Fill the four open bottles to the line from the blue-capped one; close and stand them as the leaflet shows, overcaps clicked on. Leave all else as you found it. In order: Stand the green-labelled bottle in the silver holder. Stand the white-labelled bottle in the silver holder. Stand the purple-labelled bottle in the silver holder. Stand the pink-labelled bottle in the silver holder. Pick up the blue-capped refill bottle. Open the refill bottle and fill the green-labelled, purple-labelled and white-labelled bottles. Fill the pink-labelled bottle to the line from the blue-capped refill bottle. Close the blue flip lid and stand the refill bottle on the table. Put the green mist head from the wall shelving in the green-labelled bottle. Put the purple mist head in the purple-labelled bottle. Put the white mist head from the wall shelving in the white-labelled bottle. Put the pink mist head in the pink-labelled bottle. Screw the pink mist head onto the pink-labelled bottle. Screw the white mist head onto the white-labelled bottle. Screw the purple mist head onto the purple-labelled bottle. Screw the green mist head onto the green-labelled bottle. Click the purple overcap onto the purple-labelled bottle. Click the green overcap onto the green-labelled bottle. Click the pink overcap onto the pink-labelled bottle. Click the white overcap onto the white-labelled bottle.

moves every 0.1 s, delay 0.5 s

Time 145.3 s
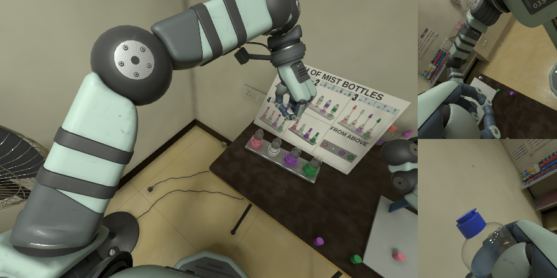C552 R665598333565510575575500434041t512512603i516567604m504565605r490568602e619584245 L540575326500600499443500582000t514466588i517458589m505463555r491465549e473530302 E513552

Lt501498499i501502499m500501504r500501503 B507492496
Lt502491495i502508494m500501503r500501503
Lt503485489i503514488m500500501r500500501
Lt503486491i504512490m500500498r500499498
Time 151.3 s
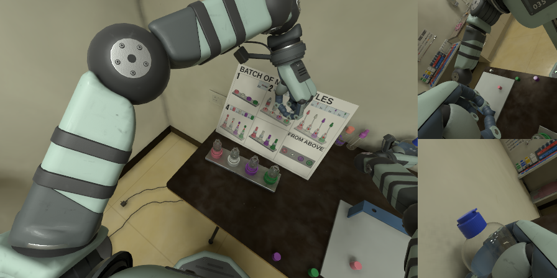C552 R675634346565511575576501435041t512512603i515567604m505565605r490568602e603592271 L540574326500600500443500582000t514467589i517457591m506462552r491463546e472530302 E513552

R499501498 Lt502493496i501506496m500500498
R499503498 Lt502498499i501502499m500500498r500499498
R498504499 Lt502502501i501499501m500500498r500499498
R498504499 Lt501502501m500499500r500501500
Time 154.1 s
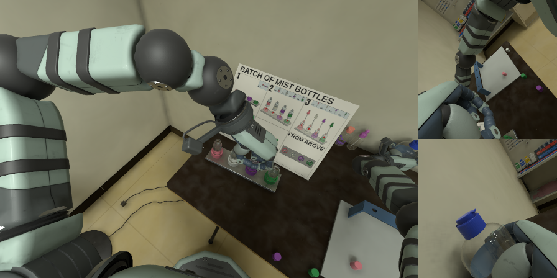C552 R675637345565511575576501434060t512503604i516577605m505574605r490577602e602595271 L517584296500600501404500529000t514466588i516458590m505463555r492465549e426536309 E513552

R482482477 Lt500501500i499500500m500500503r500501503
R480480476 Lt501493496i500506496m500501504r500501504
R479480477 Lt502486492i502513491m500500502r500500502
R481482480 Lt503484490i503514489m500500499r500500499
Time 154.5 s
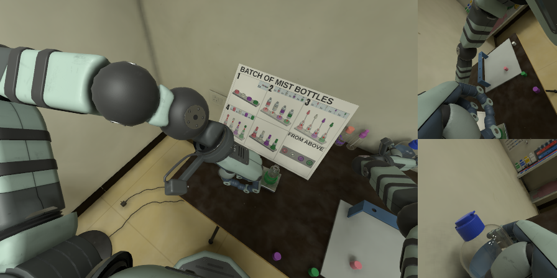C552 R675637345565511575576501435081t512490603i517588605m503588605r489589602e603594271 L512587289500600500401500514000t515466588i519458590m505463553r492464547e421535307 E513552

R488488487 Lt502489494i502510493m500500498
L499500499t502494497i502506496m500500498r500499498
Lt501499499i501502499m500500498r500499498
Lt501502501i501499501m500500498r500499498
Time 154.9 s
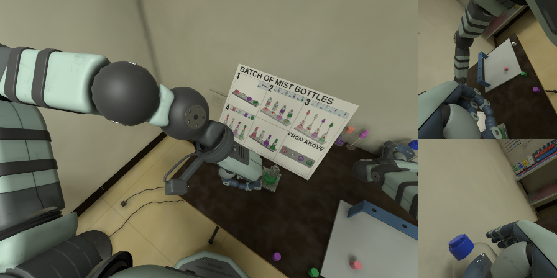C552 R668630337565511575576501435081t512489603i518587605m503590605r489590602e613586260 L512587289500600500401500514000t514467588i518458590m505463555r492465549e420535307 E513552

Lm500499500r500500501
Li500499500m500500502r500501502
R499497499 L499498499t501497498i501502498m500500504r500501503
R499493499e499495501 L499494499t502490494i502509493r500501502e501496501
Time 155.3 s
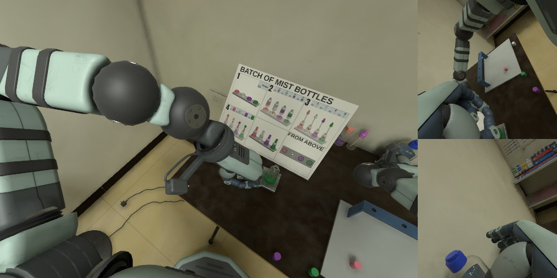C552 R663626332565511575576501435081t512489603i518587605m503590605r489590602e617583254 L512587289500600500401500514000t513466588i516458590m505463554r492464548e421535307 E513552

R499487499e499488502 L499488499t503485489i503514488m500500501r500500501e501490502
R498482499e499483502 L498483499t503487492i503512491m500500498r500499498e500483501
R498477499e499479501 L498478499t502492495i503508495e500479500
R499472499e500476500 L498473499t501497498i502503498m500500498e500476499
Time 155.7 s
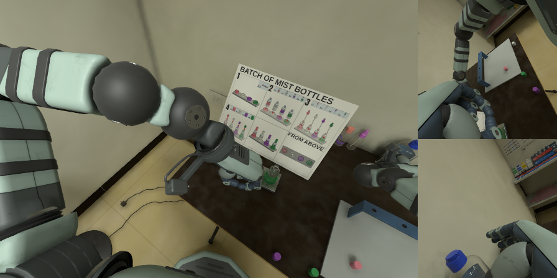C552 R663626332565511575576501435081t512489603i518587605m503590605r489590602e617583253 L512587289500600500401500514000t514468589i517457591m505462553r492464548e421535307 E513552

R499472499e500476500 L499473499t501502501i501499501m500500498r500499498e500477499
R499475499e500478501 L499476499t500503501i500498501m500499498r500500499e501479500
R499478499e499480502 L499479499i499498501m500500501r500501501e501480501
R499478500e499480502 L499479499t500498499i500502499m500500503r500502503e500480501
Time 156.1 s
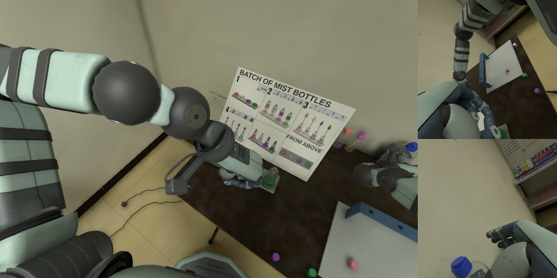C552 R663626332565511575576501435081t512489603i518587605m503590605r489590602e617583253 L512587289500600500401500514000t514466588i516458590m505463556r492464549e421536307 E513552

R498478500e499480502 L499478499t502490494i502510493m500501503r500501503e500479500
R498478499e499480501 L498479499t503483489i503515488m500500501r500500501e500480500
R499477499e499479501 L498478499t503485490m500500499r500499499e500479501
R499477499e499478502 L498478499t502489494i503510493m500500498r500499498e500479501
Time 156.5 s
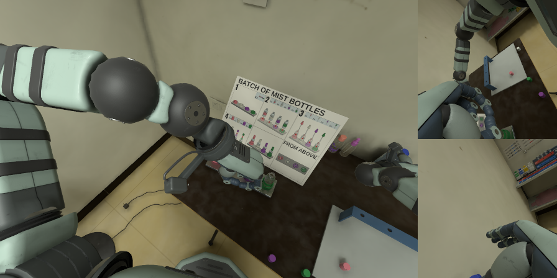C552 R663624332565511575576501435081t512489603i518587605m503590605r489590602e617582253 L512585289500600500401500514000t514468589i518457591m505463553r492463546e421535307 E513552

R499477499e499478502 L499477499t501493497i502506496m500500498e501478501
R499476499e499478502 L499477499t501498499i501502499m500500498r500499498e501478500
R499477499e499479502 L499478499t501502501i501499501m500500498r500499498e501479500
R498478499e499480502 L498479499i501498501m500499500r500501500e500480501
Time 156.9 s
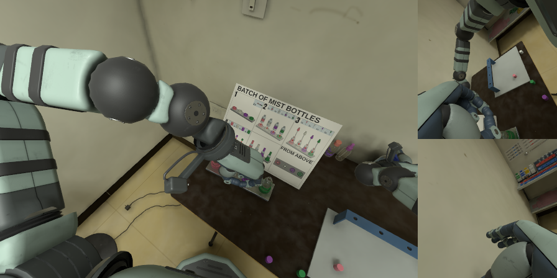C552 R663624332565511575576501435081t512489603i518587605m503590605r489590602e617582253 L512585289500600500401500514000t514466588i516458589m505463555r492465549e420535306 E513552

R498480499e499480503 L498481499m500500502r500501502e501481502
R499484499e498482504 L499485499t500499499i500501499m500500504r500501503e501483503
R499490499e498489504 L499491499t501491495i501509494r500501503e501489502
Lt503485491i503514489m500500501r500500501
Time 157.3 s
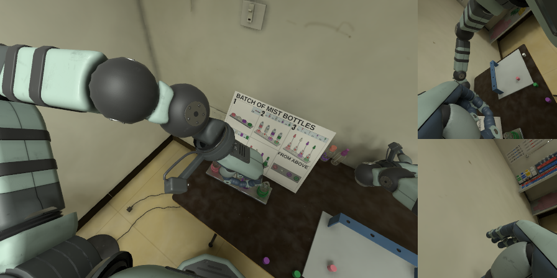C552 R663624332565511575576501435081t512489603i518587605m503590605r489590602e617582253 L512585289500600500401500514000t514466588i516458590m506463553r492464547e421535306 E513552

Lt502485491i503513490m500500498r500500499
Lt502490494i503509493r500499498
Lt501495497i502506496m500500498
Lt501500500i501501500m500500498r500499498
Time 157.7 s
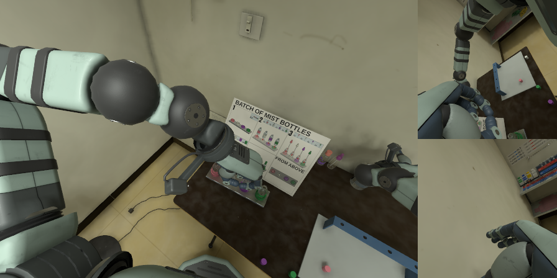C552 R663626332565511575576501435081t512489603i518587605m503590605r489590602e617583253 L512587289500600500401500514000t515468589i517456591m506463554r492464548e421536307 E513552

L498499499t500502501i501499501m500499498
R497498501501499500500 Lm500500501r500500501
R495497505502497501500 Lm500500503r500501502
R491496511504494503500 Lt501496498i501504497m500501504r500501503
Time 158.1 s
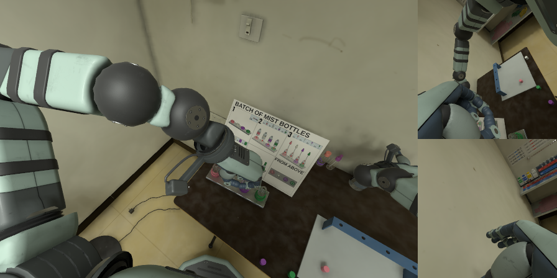C552 R663626332565511575576501435081t512489603i518587605m503590605r489590602e617583253 L512587289500600500401500514000t514466588i516458590m506463554r492464548e421536307 E513552

R487495515505491505500 Lt502489493i502510492r500501502
R482494520506488506500 Lt503484489i503514488m500500499r500501500
R478492523508486507500 Lt502488493i502511492r500499498
R473490526509483509500 Lt502493496i502507495m500500498r500499498
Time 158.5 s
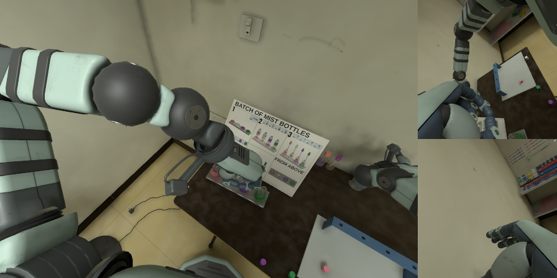C552 R663626332565511576576501435081t512489603i518587605m503590605r489590602e617583254 L512587289500600500401500514000t514468589i517457591m506462553r492464547e421536307 E513552

R469488527509481510500 Lt501498499i501502499m500500498r500499498
R464486526509478511500 Lt501502501i501498501m500500498r500499498
R459484524509476512500 Lm500499499r500500499
R454482520509474512500e499478500 Lm500500501r500501502
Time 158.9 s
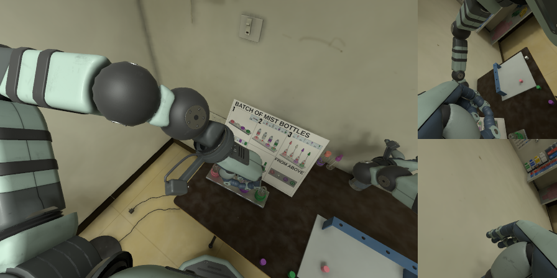C552 R656624341551508585584513448081t512489603i518587605m503590605r489590602e617578255 L512587289500600500401500514000t514466588i516458590m506463555r492465549e420536307 E513552

R448481516508471513500e498475500 Lt501496498i501504498m500500503r500501503
R441479511506467514500e498474498 Lt502489493i502511492r500501503
R435480503504464514500e497473497 Lt503484489i503515488m500500501r500500501
R433480493502463513500e496474497 Lt502488492i502511491m500500498r500499498
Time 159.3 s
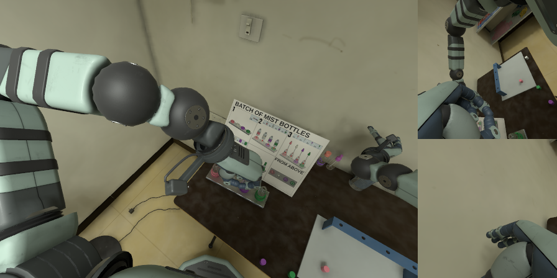C552 R642619353523501597592532478081t512489603i518587605m503590605r489590602e617570254 L512587289500600500401500514000t514467589i517457590m506463553r492463546e421536307 E513552

R433481483500463511500e496476495 Lt502493496i502507495
R436481473499464510500e495476495 Lt501498499i501503499m500500498
R440481464498464509500e494477495 Lt501502501i501498501m500500498r500499498
R447481458498465508500e494478494 Lm500499500r500500499
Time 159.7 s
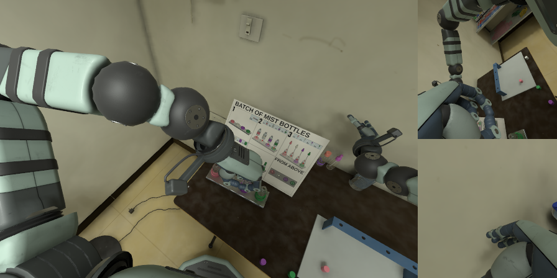C552 R621612360485492598586549517081t512489603i518587605m503590605r489590602e617562254 L512587289500600500401500514000t514466588i518458590m506463555r492465549e421536307 E513552

R452480452498466507500e494479493 Lm500500502r500501502
R460479448499468506500e495481491 Lt501496498i501504497m500501503r500502503
R466478444499469505500e494481492 Lt502489493i502511492r500501503
R473478444500471505500e494482491 Lt503484489i503515488r500500501
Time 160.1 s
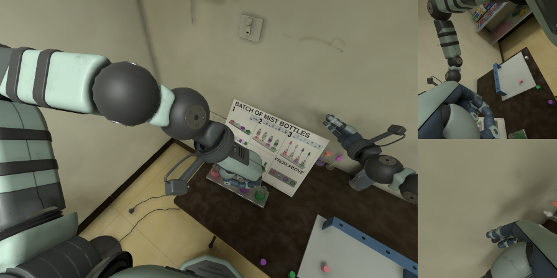C552 R590603353438484577554561557081t512489603i518587605m503590605r489590602e615550251 L512587289500600500401500514000t514466588i516458590m506463553r492464547e421536307 E513552

R478478445500474504500e494485491 Lt502488493i502511492m500500498r500499498
R483480447501476503500e494486490 Lt502493496i502507495
R488481450501479503500e495488490 Lt501498499i501503499m500500498
R492483455501482502500e496490491 Lt501502501i501499501m500500498r500499498
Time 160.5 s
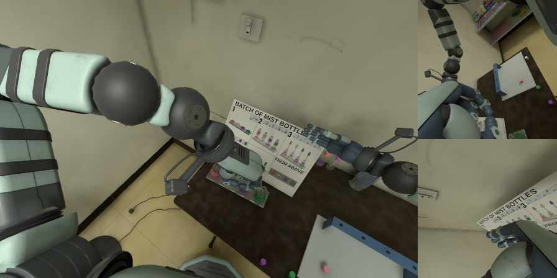C552 R569595332411477539515567573081t512489603i518587605m503590605r489590602e613541247 L512587289500600500401500514000t515467589i518457590m506463554r492465548e421536307 E513552

R494486461502484502500e497492492 Li501498501m500499500r500499500
R495489467502487501500e498495494 Lm500499502r500501502
R497491474501489501500e498496495 Lt501496498i501504497m500500503r500502503
R498493480501492501500 Lt502489493i502511492
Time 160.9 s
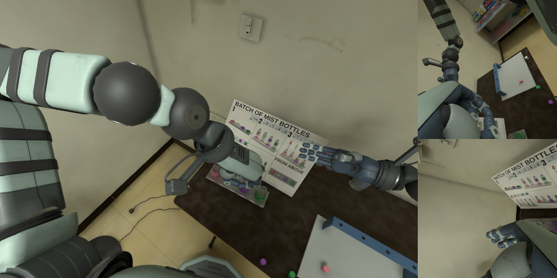C552 R560585308404472503482567572081t512489603i518587605m503590605r489590602e610533242 L512587289500600500401500514000t514466588i516458590m506463554r492464548e421536307 E513552

R498495487501495500500 Lt503484489i503515488
Lt502489493i502510493m500500498r500499498
R499499498500499500500 Lt502494497i502506496
R499500499 Lt501499499i501501499m500500498
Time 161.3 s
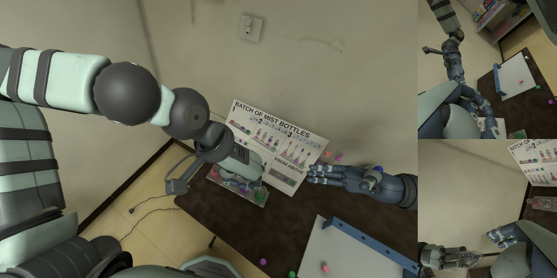C552 R557579289407470479463565566081t512489603i518587605m503590605r489590602e608528237 L512587289500600500401500514000t515468589i517456591m506463554r492464548e421536307 E513552

Lt501502501i501498501m500499498r500499498
Lm500499500r500500501
Lm500500502r500501502
Lt500498499i500503499m500501504r500501503
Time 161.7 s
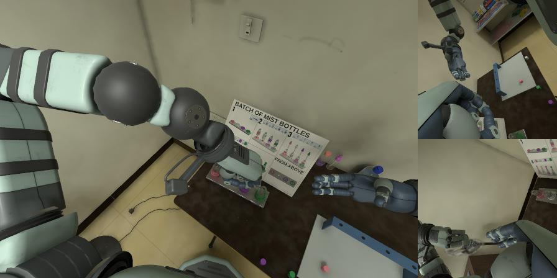C552 R557577284409469473459564565081t512489603i518587605m503590605r489590602e607527236 L512587289500600500401500514000t514466588i516458590m506463555r492465549e421536307 E513552

R498500499 Lt502490494i502510493
Lt503484489i503515488m500500501
R499500499 Lt502487492i503512491m500500498r500499498
Lt502491495i503508494
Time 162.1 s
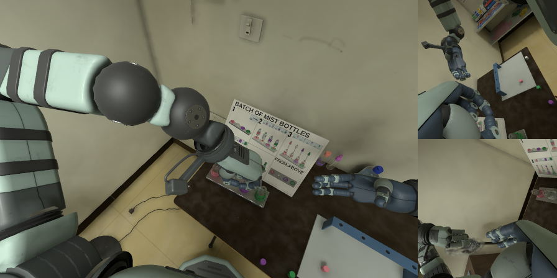C552 R557577284409469472459564564081t512489603i518587605m503590605r489590602e607527236 L512587289500600500401500514000t514467589i517456590m506462552r492464547e421536307 E513552

Lt501496498i502503498m500500498
Lt500501501i501499501m500500498r500499498 E499499
Lt500502501i500498501m500499499r500500499 E486493
Lm500500501r500501501 E462481
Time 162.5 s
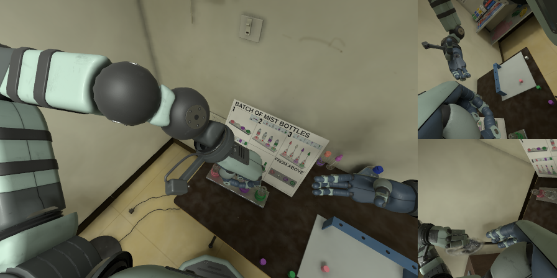C552 R557577284409469472459564564081t512489603i518587605m503590605r489590602e607527237 L512587289500600500401500514000t514466588i516458590m506463556r492465549e421536307 E513552

Li499500500m500500503r500501503 E431465
Lt500499500r500501503 E399449
Li500502499m500500502 E374436
Lr500501502 E355427
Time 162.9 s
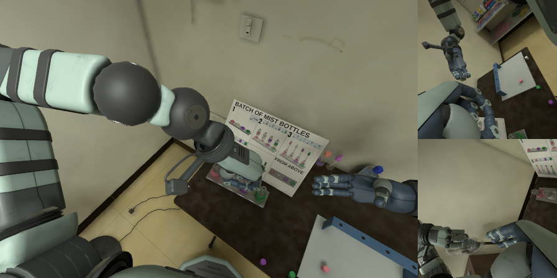C552 R557578284409469472459564564081t512489603i518587605m503590605r489590602e608528237 L512587289500600500401500514000t514466588i518458590m506463553r492464547e421536307 E513552

Lt500499500m500500501 E344421
Lt500498500i500502500 E342420
E352425
E370434
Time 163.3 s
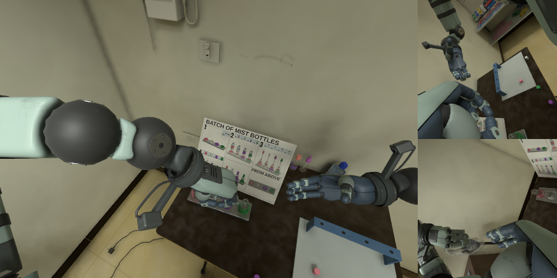C543 R539581298422469446441564549081t512489603i518587605m503590605r489590602e601531268 L494590289500600500401500483000t514468589i517457591m506463556r492465549e401539278 E495543

E396447
E427463
hold
Li500502499
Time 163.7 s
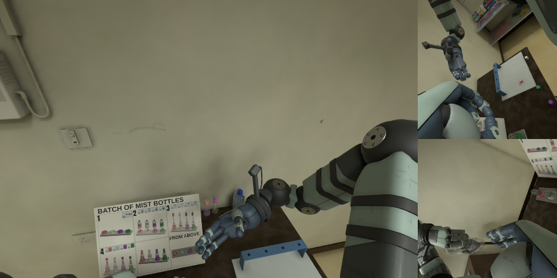C524 R488588306471469409424564502081t512489603i518587605m503590605r489590602e556538320 L458597271500600500433500426000t514467589i517457591m506463557r492466551e392546206 E457524

hold
hold
hold
hold
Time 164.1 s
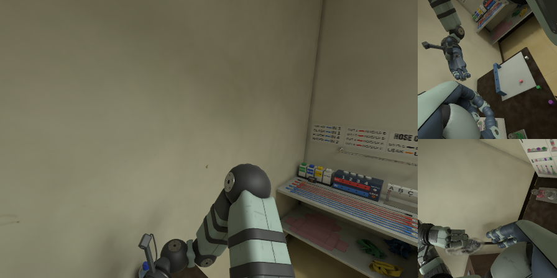C511 R457593295510469405429564471081t512489603i518587605m503590605r489590602e513543336 L444602251500600500468500405000t514467590i516458591m506463557r492466551e409551165 E434512

hold
B500500498
B498500492
B494500482
